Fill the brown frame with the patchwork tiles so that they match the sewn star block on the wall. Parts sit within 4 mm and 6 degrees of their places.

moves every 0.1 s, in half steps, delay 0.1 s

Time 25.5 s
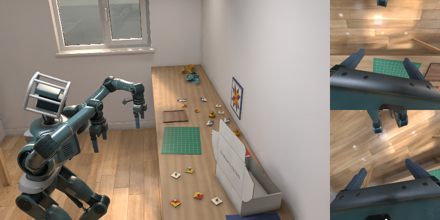C526 R411699561500600500517500599110e375658496 L455711640500600500517500599110e406669695

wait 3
R500502500e502492497 L500502500e501492503
Re503486495 Le502488505
Re503484495 Le502484505
Re503482495 Le503484506
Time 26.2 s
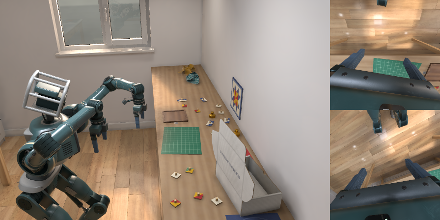C526 R411699561500600500517500599110e376656496 L455711640500600500517500599110e406667696

Re506478494 Le503480506
Re507476492 Le503478506
Re507474492 Le503476506
Re507472492 Le503474506
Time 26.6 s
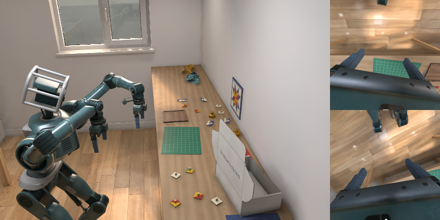C526 R411699561500600500517500599110e377652495 L455711640500600500517500599110e407663697

Re508472493 Le503472506
Re508472493 Le503472506
Re507470495 Le506472506
Re509470496 Le506472506
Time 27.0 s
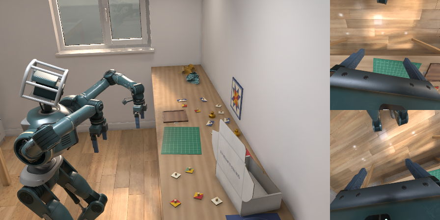C526 R411699561500600500517500599110e378646493 L455711640500600500516500599110e408657698

Re509470496 Le504472505
Re509472496 L498500499e505472503
Re509472496 Le505472503
R498500499e511472497 Le505472503
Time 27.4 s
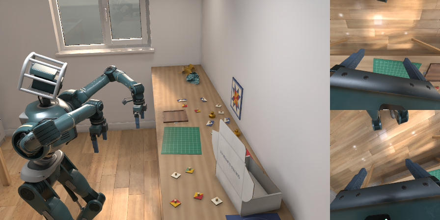C526 R411700561500600500517500599110e380640493 L455711639500600500517500599110e409652699

Re510472499 Le506472501
Re510476499 Le504476500
R500498500e507480499 Le503480502
Re504484500 L500498500e502484501
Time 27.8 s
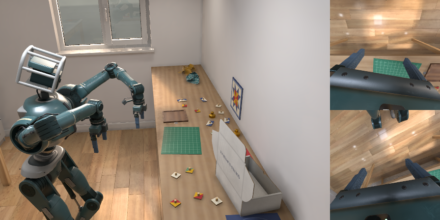C526 R411700561500600500517500599110e382635492 L455711639500600500516500599110e410646699

Re504488500 Le502488501
hold
hold
hold
